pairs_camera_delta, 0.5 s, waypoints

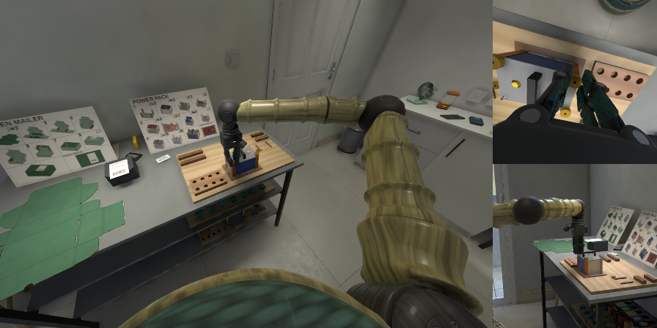R -63 -19 753, 0 74 68, -89 30 -33, 19. Camera 619, 0 -74 -67

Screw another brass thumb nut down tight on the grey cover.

position x=+0 y=+0 z=+0 rotation rx=-0.1 ry=+44.1 rz=+41.1 grip=-19
